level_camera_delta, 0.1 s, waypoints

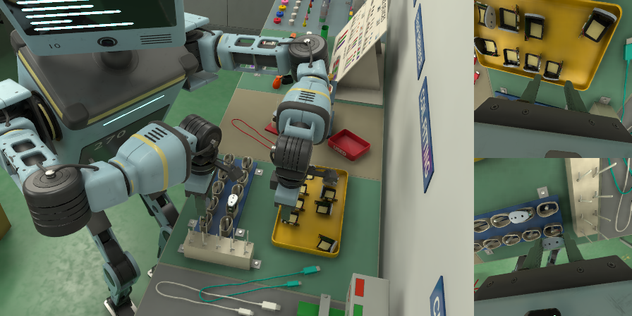R -78 830 750, 0 100 0, -24 0 -97, 40. L 123 853 762, 4 98 18, -30 18 -94, 46. Base. Camera 1720, 0 67 74, 100 0 0

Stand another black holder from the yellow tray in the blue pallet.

R500502500500500500494 L500503501500500500500 B500499500
